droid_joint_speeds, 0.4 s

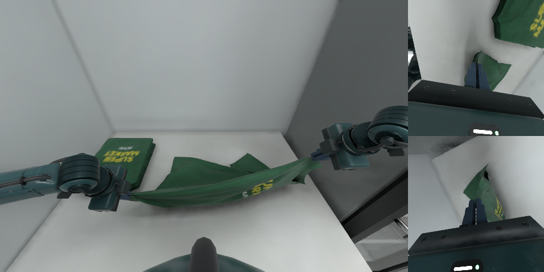R joints 120 82 -121 124 -108 65 136, 448 -352 1090, 49 0 -87, -87 0 -49, 4. L joints 72 69 -90 134 56 -75 -20, 379 247 988, 33 0 -95, 95 0 33, 3. Torso joints 493. Base. Head 0 38. Camera 115 0 1433, 79 0 -62, 0 -100 0

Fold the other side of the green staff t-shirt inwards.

[-0.04, -0.09, 0.00, 0.09, 0.04, 0.09, 0.15, 0.94, -0.19, 0.02, -0.32, 0.03, -0.20, 0.15, 0.13, 1.00, 0.000, 0.000, 0.000, 0.000, 0.00, 0.00]
